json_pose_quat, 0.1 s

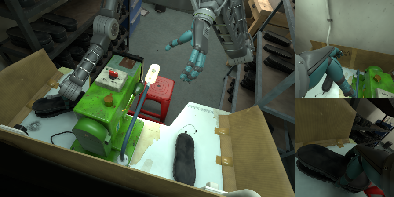R 541 -396 59, 11 -19 -98, -81 -58 2, 86, tips 15 -4 125, 21 97 126, 4 98 126, -13 100 122. L 540 99 481, 29 -49 -82, -86 -51 0, 96, tips 15 21 118, 21 -115 119, 4 -116 120, -13 -116 117. Camera 942 70 796, -60 -5 -80, -24 96 12
{"right": {"position": [0.541, -0.396, 0.059], "rotation": [0.058, 0.885, -0.453, 0.094], "gripper": 0.086, "thumb": [0.015, -0.004, 0.125], "index": [0.021, 0.097, 0.126], "middle": [0.004, 0.098, 0.126], "ring": [-0.013, 0.100, 0.122]}, "left": {"position": [0.540, 0.099, 0.481], "rotation": [0.150, 0.829, -0.473, 0.258], "gripper": 0.096, "thumb": [0.015, 0.021, 0.118], "index": [0.021, -0.115, 0.119], "middle": [0.004, -0.116, 0.120], "ring": [-0.013, -0.116, 0.117]}}

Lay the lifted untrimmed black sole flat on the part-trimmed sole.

{"right": {"position": [0.541, -0.396, 0.054], "rotation": [0.058, 0.885, -0.453, 0.095], "gripper": 0.071, "thumb": [0.016, 0.037, 0.124], "index": [0.020, 0.078, 0.128], "middle": [0.005, 0.085, 0.126], "ring": [-0.012, 0.092, 0.123]}, "left": {"index": [0.021, -0.115, 0.118], "ring": [-0.012, -0.115, 0.117]}}
